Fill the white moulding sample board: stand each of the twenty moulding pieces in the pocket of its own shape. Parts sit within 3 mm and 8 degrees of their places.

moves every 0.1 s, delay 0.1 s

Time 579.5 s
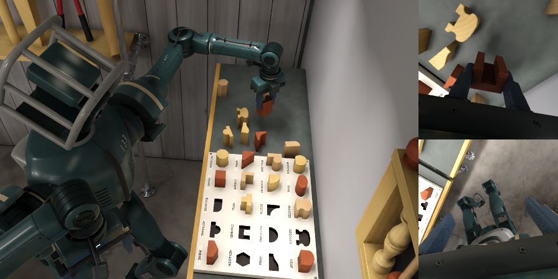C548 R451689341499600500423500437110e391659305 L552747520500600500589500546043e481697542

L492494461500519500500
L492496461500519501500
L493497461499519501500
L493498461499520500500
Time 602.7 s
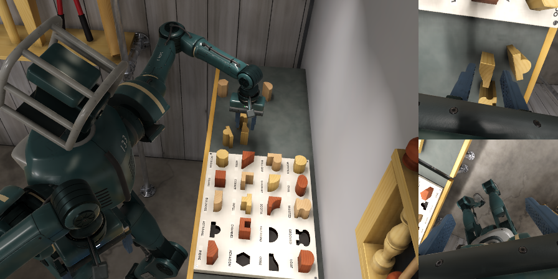C548 R451689341500600500423500437110e391659305 L535755502500600499402500520040e472694544

hold
hold
L500508500
L500516500
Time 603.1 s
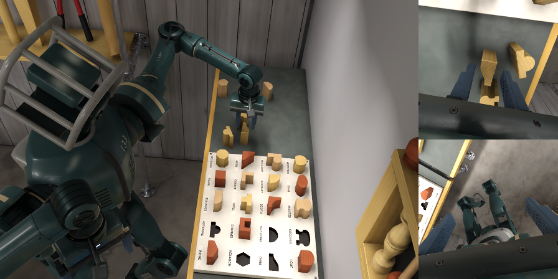C548 R451689341500600500423500437110e391659305 L535756503501600499402501520040e472694544

L500522500
L500522500
L500518500
L500511500
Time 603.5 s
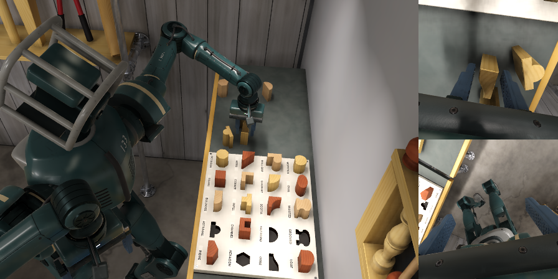C548 R451689341500600500423500437110e391659305 L535765503500600500402500520040e474694544

L500505500
hold
hold
L500500500500500500472
hold
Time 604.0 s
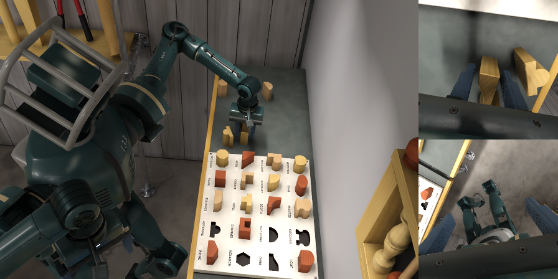C548 R451689341500600500423500437110e391659305 L535767503501600500402501520040e474694544

hold
hold
hold
hold
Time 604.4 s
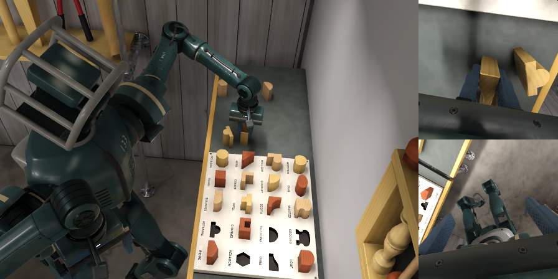C548 R451689341500600500423500437110e391659305 L535767503501600499402501520025e474694544

L500498500
L500488499e497503501
L500475498e496503501
L501461492e500504500
L503453483500499500500
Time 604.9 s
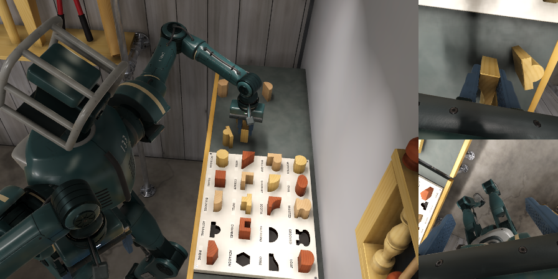C548 R451689341499600500423500437110e391659305 L535762503501600499402501520025e473694544

L504459469500498501500
L505470457
L507484448500499500500
L507493444500499500500
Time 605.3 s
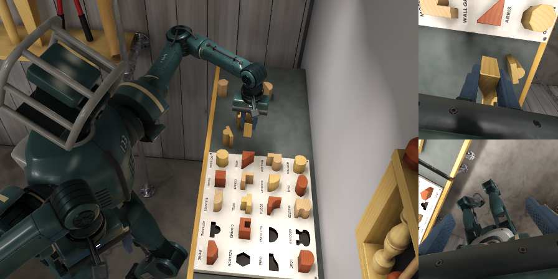C548 R451689341500600500423500437110e391659305 L536745491500600500402500518025e482697542

L507499443499498500500
L507500443
L507500444500499500500
L507500443500499500500
